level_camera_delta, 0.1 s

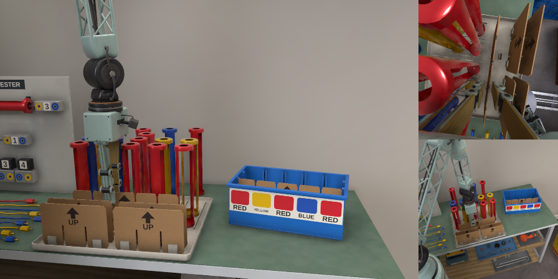R -281 392 1065, 0 100 0, -16 0 -99, 21. Base. Camera 1311, 0 22 98, 100 1 0

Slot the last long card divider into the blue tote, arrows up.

R500500500500500500479 B500500500
